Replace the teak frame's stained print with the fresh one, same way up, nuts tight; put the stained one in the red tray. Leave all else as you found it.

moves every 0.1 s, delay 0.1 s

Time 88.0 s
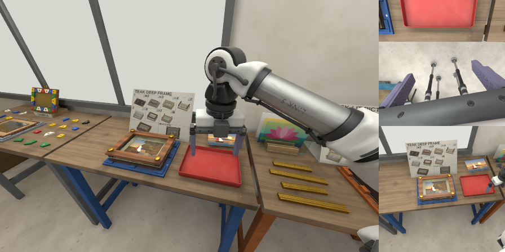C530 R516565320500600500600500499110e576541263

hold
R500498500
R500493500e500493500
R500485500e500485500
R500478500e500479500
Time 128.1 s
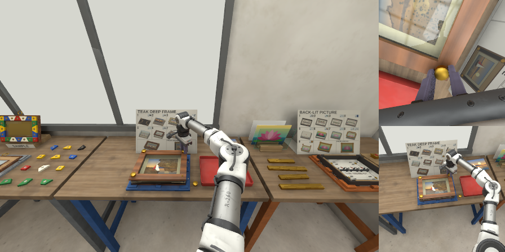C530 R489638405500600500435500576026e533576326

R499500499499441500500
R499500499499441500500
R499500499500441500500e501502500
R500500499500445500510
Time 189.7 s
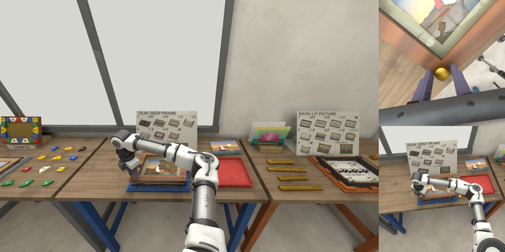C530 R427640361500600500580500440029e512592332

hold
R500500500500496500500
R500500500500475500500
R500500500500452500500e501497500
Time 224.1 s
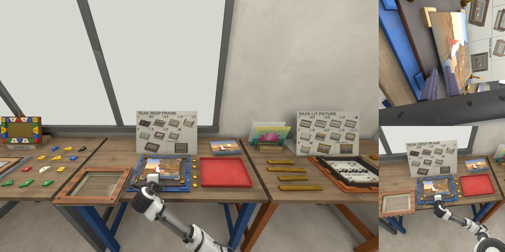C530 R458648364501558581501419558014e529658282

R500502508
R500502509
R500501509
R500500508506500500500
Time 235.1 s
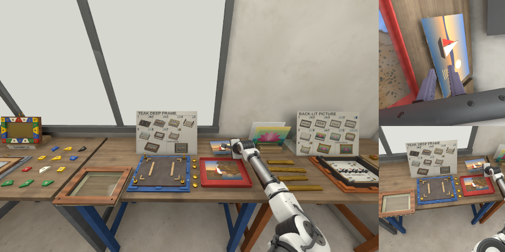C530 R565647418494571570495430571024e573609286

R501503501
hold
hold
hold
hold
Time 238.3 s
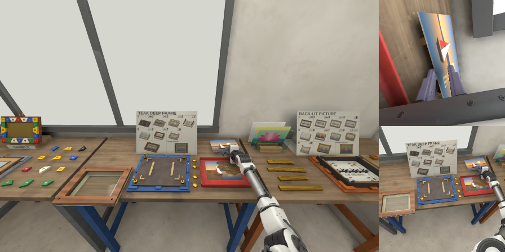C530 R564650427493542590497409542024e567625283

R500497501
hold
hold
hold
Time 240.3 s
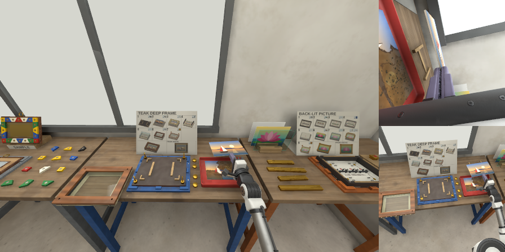C530 R556631389493506600499400506002e558650243

R456501477498500501500e457529488
R451501482498500501500e455527493
R447501486e452525498
R445500488498500501500e453520499
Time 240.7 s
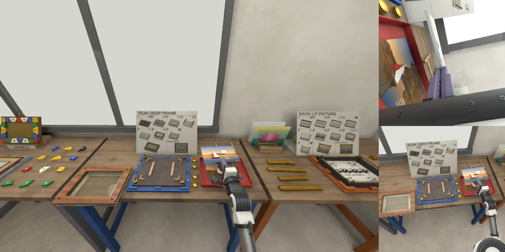C530 R540631378494508599500400508002e541662237

R444500489498501501500
R444500489498501501500
R444500489
R444500489498500500500
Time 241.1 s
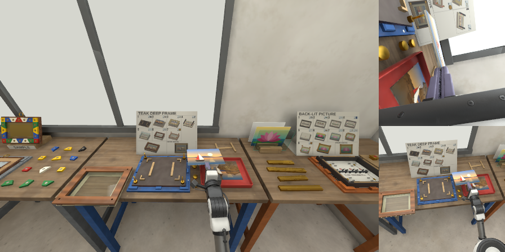C530 R518631373495510599502400510002e524669236

R444500489498500500500
R445500488498501501500e501501506
R445500488498501501500e507500511
R445500488e505500516
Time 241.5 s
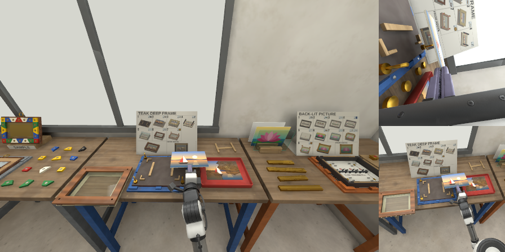C530 R496631369496512599503401513002e521670236

R445500489499500501500e498501520
R445500489499500501500e493502523
R446500488498500501500e487503525
R450502489e484503522
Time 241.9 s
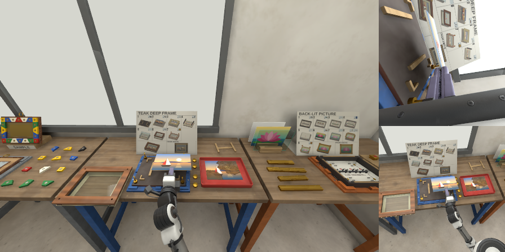C530 R470631363497515599504401515002e519670246

R465511492499500500500e495500516
R481520495e511496510
R494526498500500500500e522493505
R498528499e524492504
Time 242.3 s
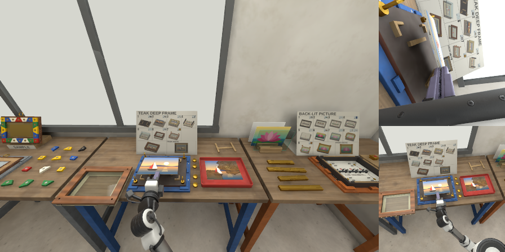C530 R458635360497516599504401516002e519670251

R500523500e520493505
R500515500e514495506
R500507500e507497504
R500503500499500500500e502498502
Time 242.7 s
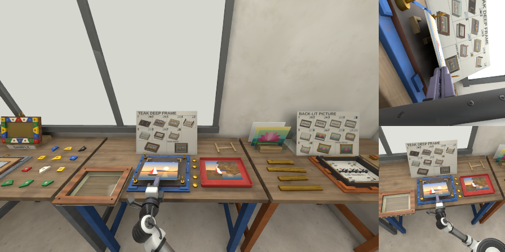C530 R458644360497516599505401516002e527667252

hold
hold
R501500505
R502500510499501500500
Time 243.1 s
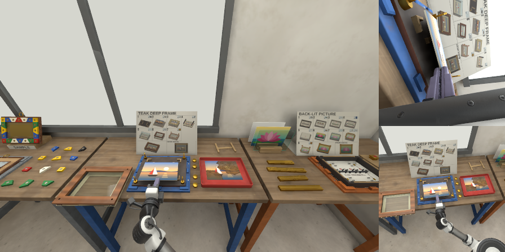C530 R458645360497516599504401516002e528667253

R502500512
R502500511500501500500
R501499507500502501500
R501499503500503500500
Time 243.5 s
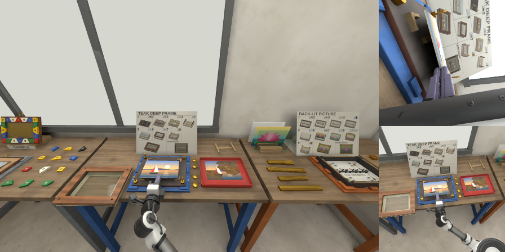C530 R458644364498517599504401517002e524668253

R500500501
R500501501500502500500
R500500501500502500500
R500500501500503500500
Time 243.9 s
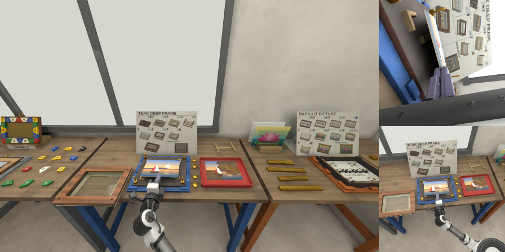C530 R458644365501516599505401516002e521669253

R500501502500502499500
R501502502500501498500
R502503503500500497500
R502503503500500496500
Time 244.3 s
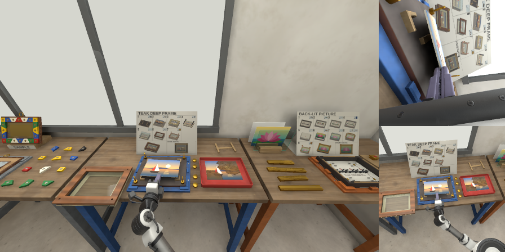C530 R458645366503516599503401516002e520669254

R501502503
R501501503499500499500
R501501503
R500501502
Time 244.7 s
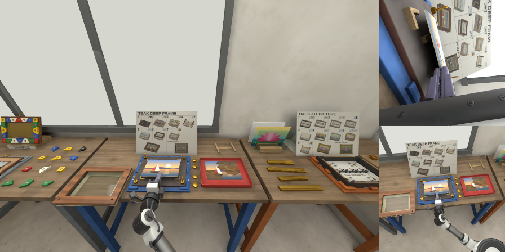C530 R458645367503516599500401516002e520669254

R500500502500500500500
hold
hold
hold
R500500500
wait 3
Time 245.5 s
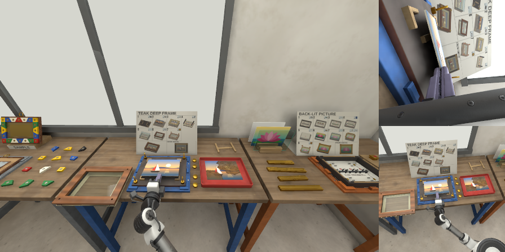C530 R459645367502516599500401516002e521669254

R500500500500500500518
hold
hold
hold
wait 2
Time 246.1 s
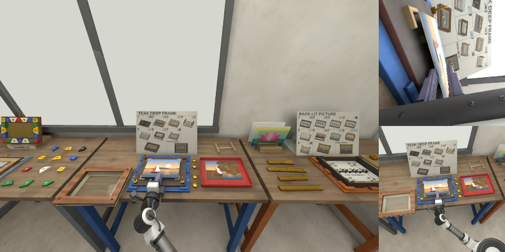C530 R459645367502516599500401516020e521669254

R500501501497500500500
R500502502490500500500
R500503503484500500500
R499503502481500500500
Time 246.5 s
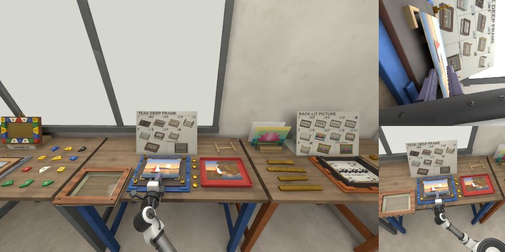C530 R459646368502522598500402522020e518670254

R499504501481500500500
R499504500481500501500e407499485
R500503500481500501500e404489491
R500501500481500500500
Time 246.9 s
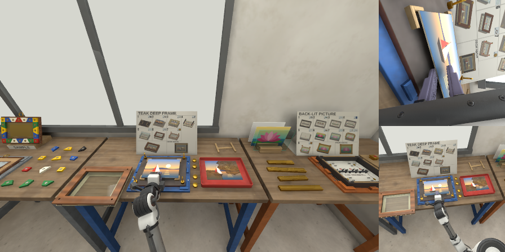C530 R459647368502547588501412547020e489672250

R499502499481500500500
R499503495481500500500
R499502493484500500500
R500501495491500500500
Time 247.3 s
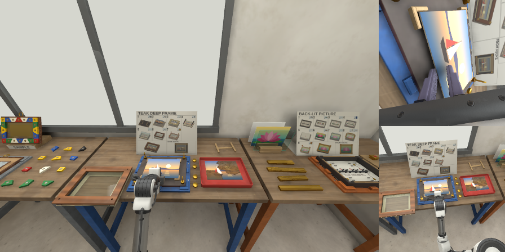C530 R459648367501571570501430571020e456661255

hold
hold
hold
R500484495
